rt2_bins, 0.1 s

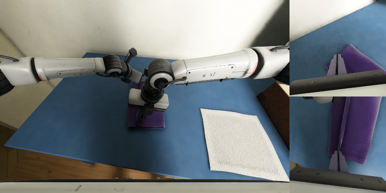R 367 23 39, 0 24 -97, 0 -97 -24, 4. L 620 17 42, 54 -39 -75, -58 -81 0, 4. Base. Head 0 52. Camera 146 0 477, 62 0 -78, 0 -100 0

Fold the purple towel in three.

0 128 130 128 129 128 128 251 128 130 128 128 128 128 248 128 128 128 128 128
